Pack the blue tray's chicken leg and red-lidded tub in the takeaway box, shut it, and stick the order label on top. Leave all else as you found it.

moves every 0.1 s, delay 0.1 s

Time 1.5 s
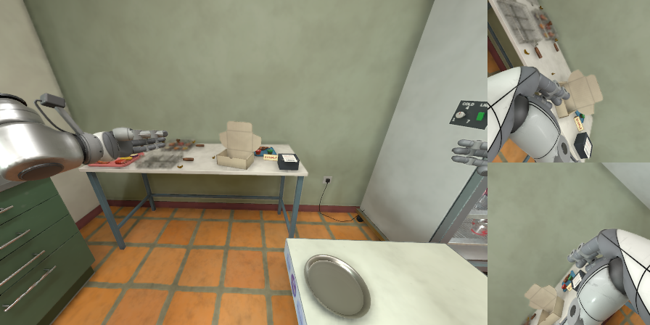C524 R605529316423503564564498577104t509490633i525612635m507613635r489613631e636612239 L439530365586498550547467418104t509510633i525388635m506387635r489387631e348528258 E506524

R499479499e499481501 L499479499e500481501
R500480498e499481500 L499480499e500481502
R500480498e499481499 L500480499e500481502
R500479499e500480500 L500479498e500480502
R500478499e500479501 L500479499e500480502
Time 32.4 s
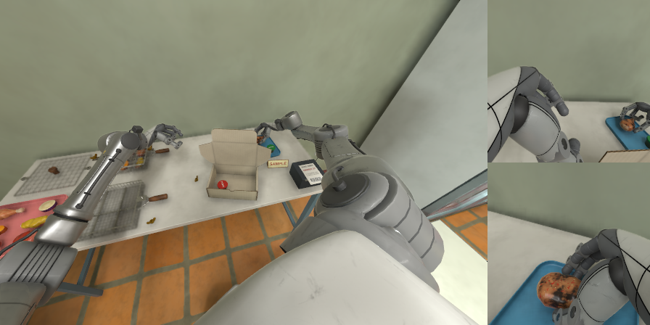C547 R522652443447581475457500590046t514520634i525583635m507580635r489543567e573586352 L433610390580557519518507402021t515475622i517423623m507453580r489456571e391597267 E461546

R504476499t500511498r500501497
R502487499500499500500t500511498r500501497
R500495498t500511498r500501497
Rt500511498r500501498
Rt500510498
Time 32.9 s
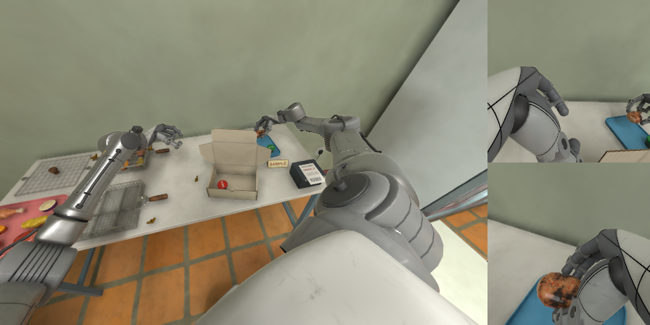C547 R524643444447581474457500590045t514520634i525583635m507580635r489544562e577579353 L432610390580557519518507402021t515475622i517423623m507453580r489456571e391597267 E461546

Rt500510498r500502499
Rt500510498
Rt500511499
R499498497t500511499
Rt500511499
Rt500511498
Rt499511498
